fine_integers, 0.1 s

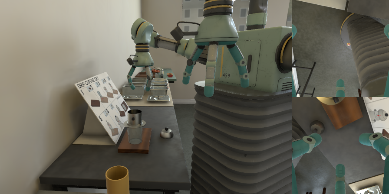R 384 -247 232, 1 -1 -100, 4 -100 1, 69, tips 0 -43 146, 37 21 147, -37 21 146. L 384 155 306, 0 0 -100, 18 -98 0, 142, tips 0 82 147, 71 -41 147, -71 -41 147. Base. Camera 709 471 386, -41 -88 -25, -90 43 -2
38425,-24688,23172,31354,575,92,6931,0,-4279,14617,3698,2136,14661,-3694,2096,14636,38374,15478,30638,-31264,-2849,-14,14210,0,8201,14657,7109,-4104,14653,-7109,-4104,14653,0,0,0

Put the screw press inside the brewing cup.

38471,-24585,23179,31351,587,85,6992,0,-4304,14621,3761,2206,14665,-3750,2080,14641,38432,15577,30596,-31269,-2873,-1,14210,0,8202,14656,7109,-4104,14653,-7109,-4104,14653,-2540,-4566,4
